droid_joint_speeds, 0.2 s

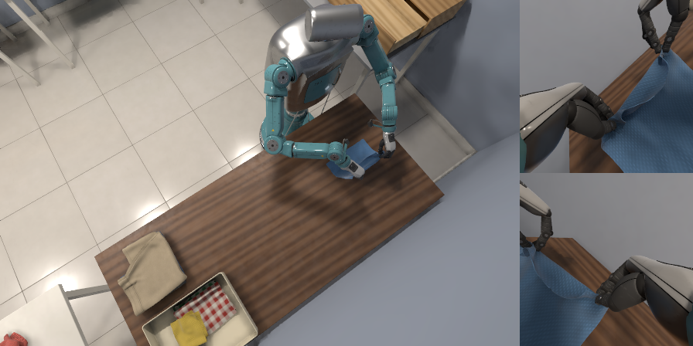R joints 50 32 -45 99 33 -60 37, 598 -124 148, 18 22 -96, 95 22 23, 0, tips 15 36 125, 21 48 125, 6 48 125. L joints 47 22 -47 96 23 -62 37, 587 68 116, 18 -19 -97, -94 26 -22, 0, tips 16 -39 123, 21 -54 125, 5 -53 124. Torso joints 305. Base. Camera 650 -747 1487, -24 17 -96, 57 82 0

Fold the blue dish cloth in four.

[0.03, -0.06, -0.01, -0.21, 0.01, 0.15, -0.10, 1.00, 0.000, 0.000, 0.000, 0.000, 0.000, 0.000, 0.000, 0.000, 0.000, 0.04, -0.07, 0.00, -0.23, -0.01, 0.17, -0.05, 1.00, 0.000, 0.000, 0.000, 0.000, 0.000, 0.000, 0.000, 0.000, 0.000, 0.000, 0.000, 0.000, 0.00]
